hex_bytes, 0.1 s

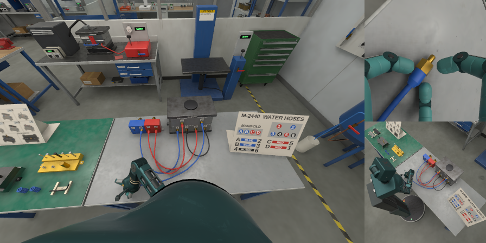R -339 803 162, -64 77 8, -26 -31 91, 34, tips 0 -25 137, 22 13 136, -22 13 137. Base. Camera 819, 0 78 63, 100 0 0

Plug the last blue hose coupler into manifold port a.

7F77F7817800800800CF68008208007DF7E98018217ED801800800800
